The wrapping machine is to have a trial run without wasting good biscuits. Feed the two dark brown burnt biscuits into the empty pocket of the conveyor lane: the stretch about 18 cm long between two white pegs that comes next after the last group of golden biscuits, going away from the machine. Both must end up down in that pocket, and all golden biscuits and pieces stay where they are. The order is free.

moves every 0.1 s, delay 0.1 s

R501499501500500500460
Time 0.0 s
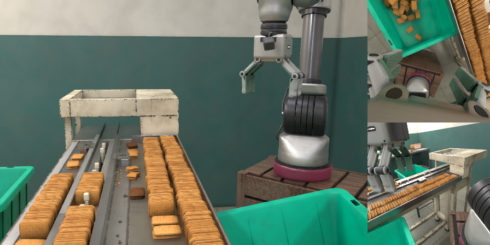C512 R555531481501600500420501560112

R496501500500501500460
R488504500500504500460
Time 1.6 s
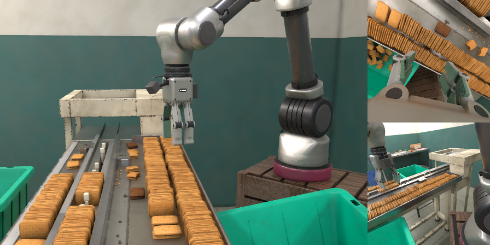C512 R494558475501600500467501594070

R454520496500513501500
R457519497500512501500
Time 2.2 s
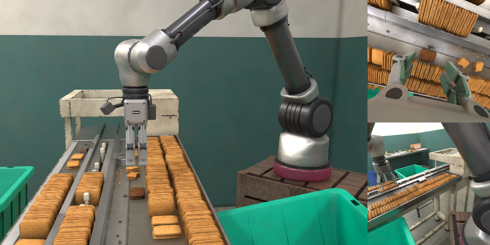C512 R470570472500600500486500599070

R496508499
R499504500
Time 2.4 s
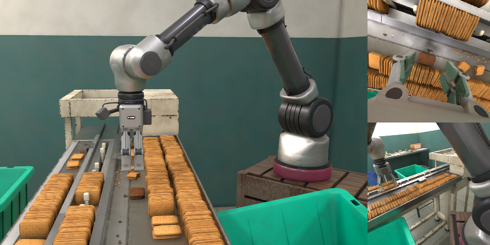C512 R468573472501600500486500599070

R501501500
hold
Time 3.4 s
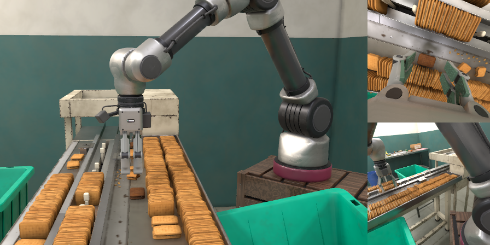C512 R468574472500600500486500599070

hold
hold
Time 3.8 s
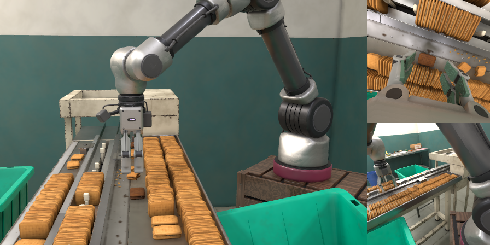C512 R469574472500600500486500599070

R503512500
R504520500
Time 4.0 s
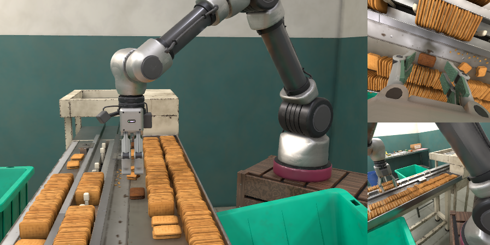C512 R469576472500600500486500599070

R504523500
R503524500
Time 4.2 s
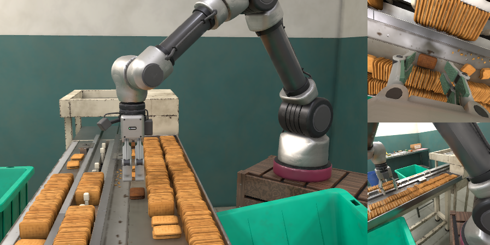C512 R469580472500600500486500599070

R502522500
R501516501
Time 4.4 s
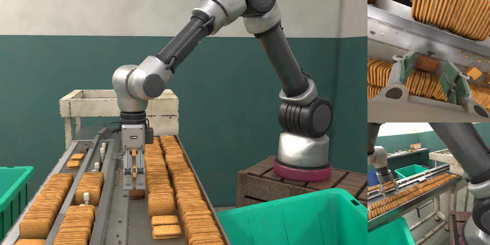C512 R469586472500600500486500599070

R501511501
R501505501
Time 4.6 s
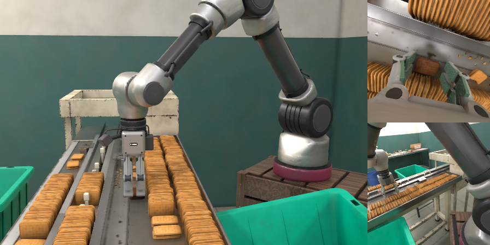C512 R469589472500600500486500599070

hold
R501499500
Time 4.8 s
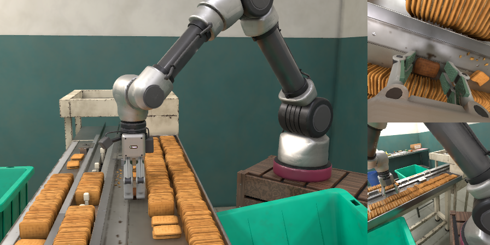C512 R469590472500600500486500599070

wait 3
R502498500500500500483
hold
hold
R501498500
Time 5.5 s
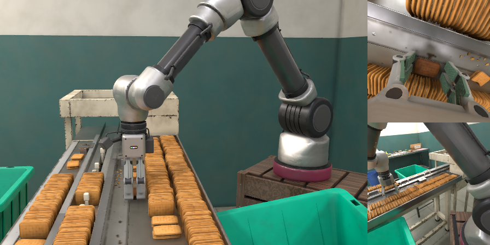C512 R470591472500600500486500599070

hold
hold
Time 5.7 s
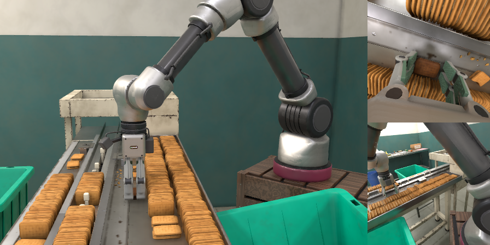C512 R470591472500600500486500599056

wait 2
R501493500
R501484500
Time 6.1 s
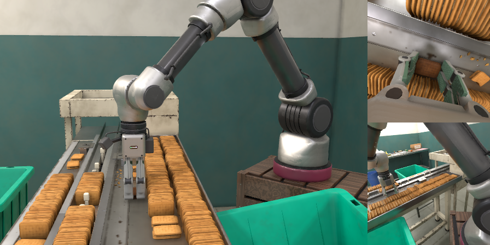C512 R470591472500600500486500599056

R501472501
R500461503
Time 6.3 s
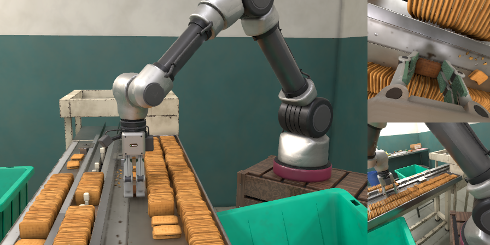C512 R469588472500600500486500599056

R494457511
R486457523
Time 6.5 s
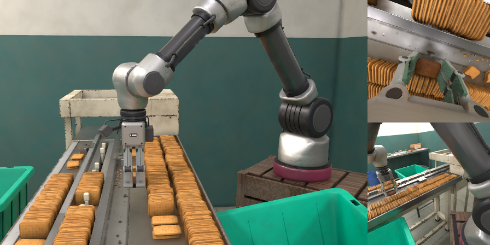C512 R469581472500600500486500599056

R477467535500500500500
R471480544
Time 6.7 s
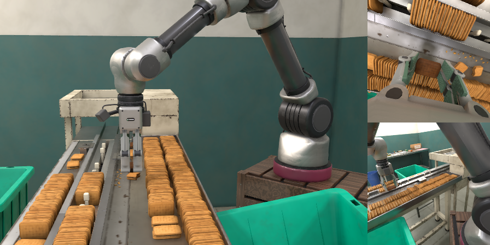C512 R466572477500600500486500599056

R468491548
R468497549
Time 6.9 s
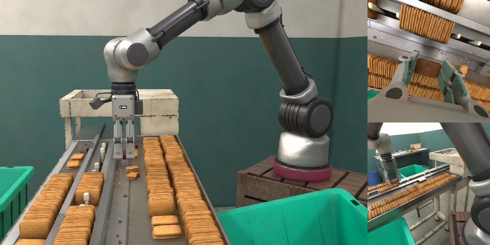C512 R460568485500600499486501599056

R468499549
R468499550
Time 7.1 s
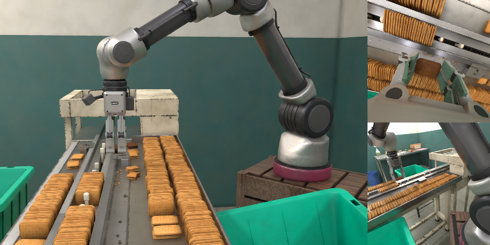C512 R453567495501600499486501599056

R469499548
R472499544
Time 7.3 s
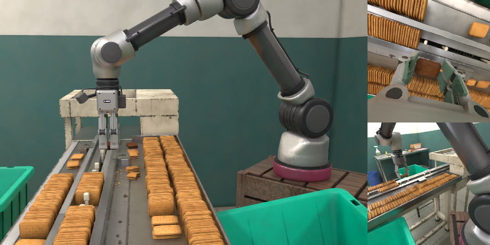C512 R446567505500600499486501599056

R475499538
R480501531
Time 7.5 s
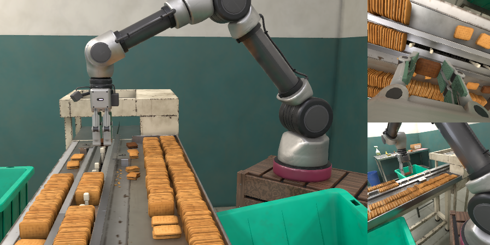C512 R439567514500600499486501599056

R486503523
R491505515
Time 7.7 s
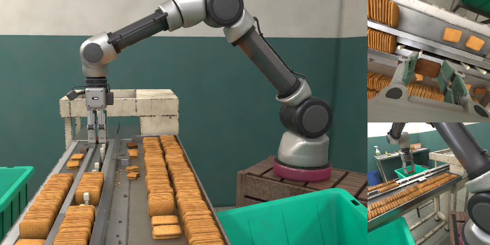C512 R434568521500600499486501599056

R496506508
R499504503
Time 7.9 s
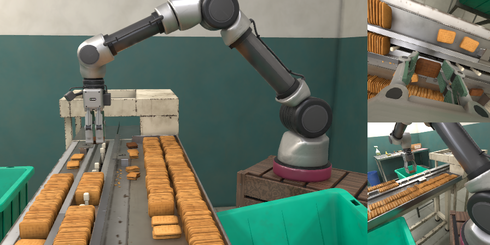C512 R432569524500600500486500599056

R501501501
hold
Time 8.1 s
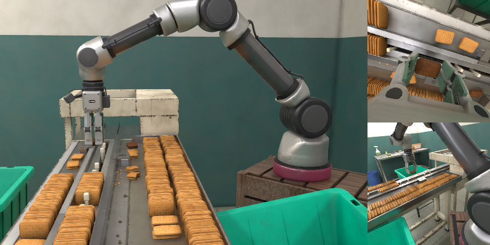C512 R431570525500600500486500599056

R501499500
hold
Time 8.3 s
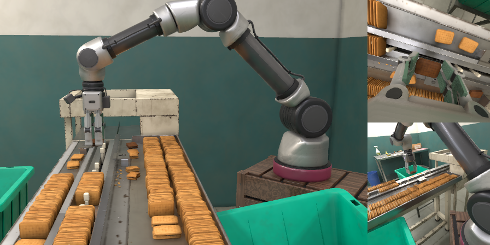C512 R431571525500600500486500599056

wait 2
R504506499
R506514499
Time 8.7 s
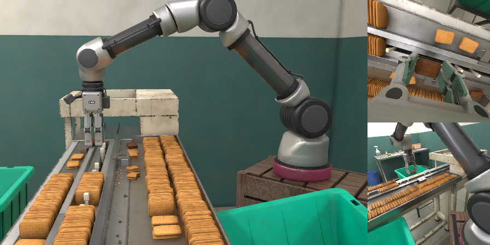C512 R431571525500600500486500599056

R506524498
R505529499
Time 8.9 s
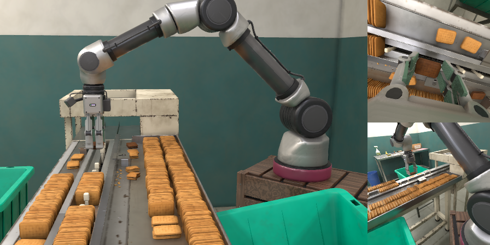C512 R432574525500600500486500599056

R504530499
R502525500
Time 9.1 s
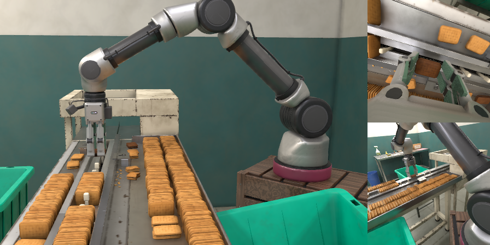C512 R433580525500600500486500599056

R502519500
R501513500
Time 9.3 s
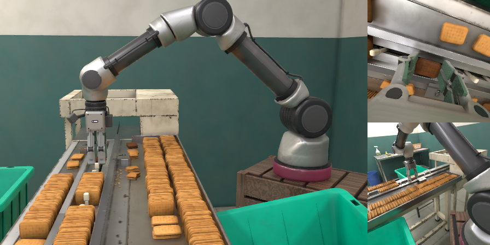C512 R433586525500600500486500599056

R502506500
R501502500
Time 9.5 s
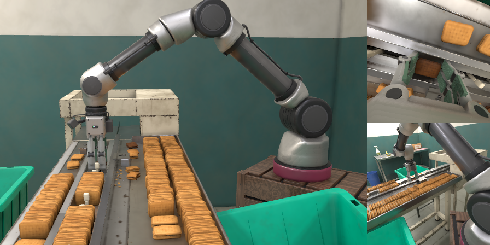C512 R433590525500600500486500599056

hold
hold
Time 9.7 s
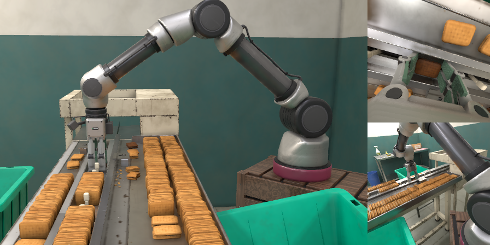C512 R433590524500600500486500599056

R501499501500500500510
R502499501500500500504
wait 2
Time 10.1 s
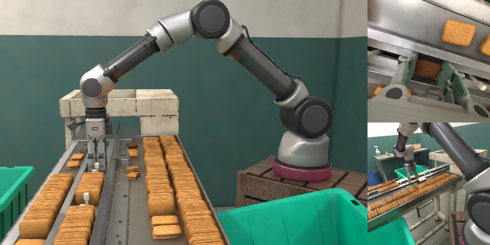C512 R433591525500600500486500599056

R501499500
hold
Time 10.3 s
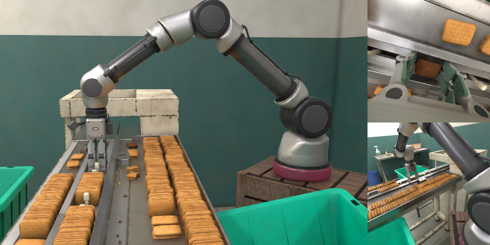C512 R433591525500600500486500599064

R501493500
R501483500
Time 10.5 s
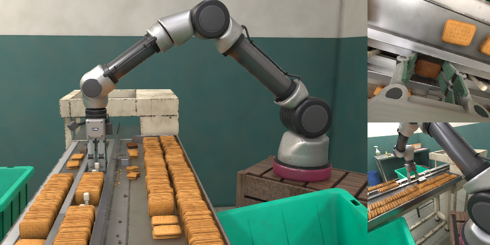C512 R433591525500600500486500599061

R501471500
R502461501
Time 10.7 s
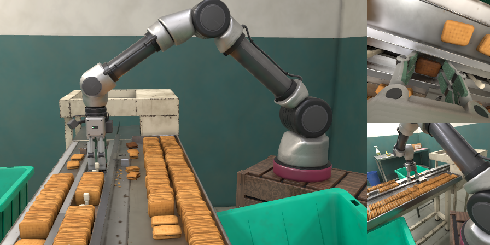C512 R433588525500600500486500599061

R504456511
R509458526500499500500
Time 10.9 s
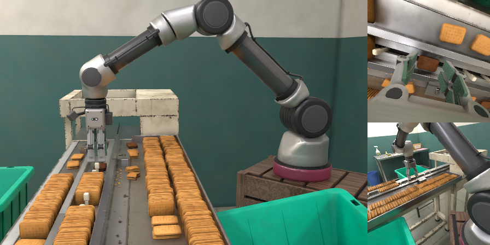C512 R433581525500600500486500599061

R514468541500497500500
R517481551500495500500
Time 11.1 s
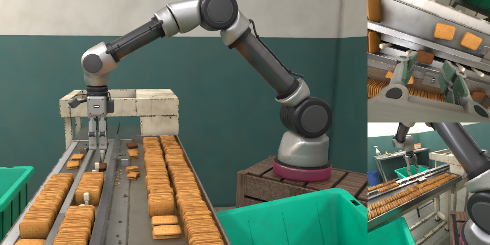C512 R434572529500600500486500599061

R518493555500494500500
R519498557501493500500
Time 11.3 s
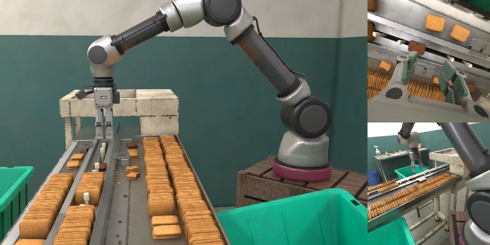C512 R437568540500600500482500598061

R519499557501493500500
R519500557501493499500
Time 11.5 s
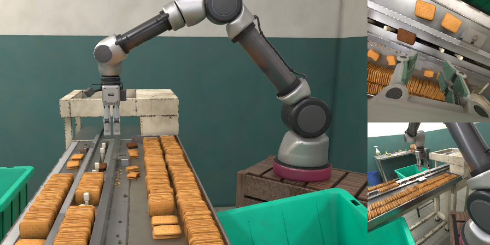C512 R440568551499600500477500597061

R517501555501493499500
R514503552501494500500
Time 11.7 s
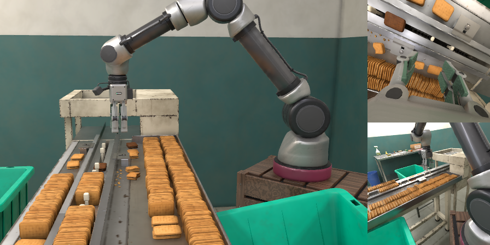C512 R444568563500600500473500596061

R510506545500496500500
R505508537500497500500
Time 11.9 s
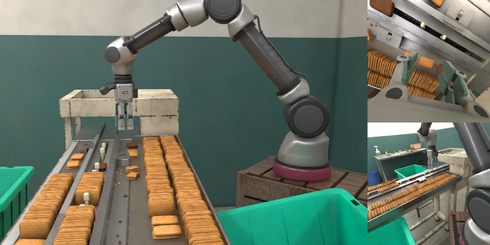C512 R446569574500600500468500595061

R502508528
R501505520
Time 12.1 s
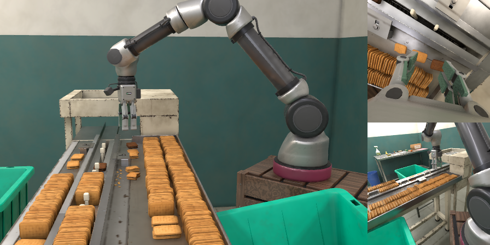C512 R447571582500600499466501594061

R501503512
R501501507
